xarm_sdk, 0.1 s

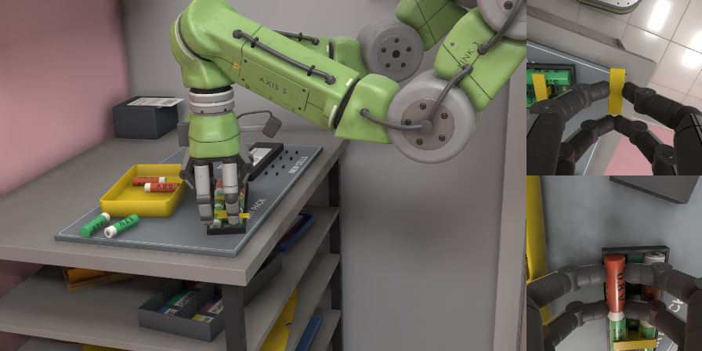R 462 -65 19, -5 -1 -100, -97 -22 5, 11, tips 18 -12 130, 18 15 130, -18 15 130, -18 -13 130. L 397 137 62, 0 0 -100, -23 97 0, 7, tips 18 13 146, 18 -10 146, -18 -5 146, -18 5 145. Base. Camera 117 1002 425, 23 -92 -32, -97 -23 -5
right.set_servo_cartesian([462.1, -65.3, 18.9, 177.1, 0.0, -77.1])
right.set_gripper_position(74)
right.move_thumb(18.1, -12.4, 130.0)
right.move_index(18.4, 14.5, 129.7)
right.move_middle(-18.4, 14.6, 129.8)
right.move_ring(-18.4, -12.6, 130.0)
left.set_servo_cartesian([397.0, 137.5, 61.6, -179.9, -0.3, -166.7])
left.set_gripper_position(46)
left.move_thumb(17.9, 12.7, 146.3)
left.move_index(18.4, -10.2, 146.3)
left.move_middle(-18.4, -4.6, 145.5)
left.move_ring(-18.4, 5.0, 145.3)
base.move(0.0, 0.0, 0.0)

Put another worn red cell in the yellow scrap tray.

right.set_servo_cartesian([462.2, -65.7, 16.3, 179.2, 0.1, -77.1])
right.set_gripper_position(0)
right.move_thumb(18.1, 0.6, 122.0)
right.move_index(18.4, -5.5, 116.7)
right.move_middle(-18.4, -5.4, 116.8)
right.move_ring(-18.4, 6.4, 118.0)
left.set_servo_cartesian([397.3, 137.4, 61.5, -180.0, -0.2, -166.7])
left.set_gripper_position(0)
left.move_thumb(17.9, -6.6, 136.3)
left.move_index(19.4, 18.6, 129.5)
left.move_middle(-18.4, 21.5, 129.3)
left.move_ring(-18.4, -20.4, 130.0)
base.move(0.1, 0.0, 0.0)
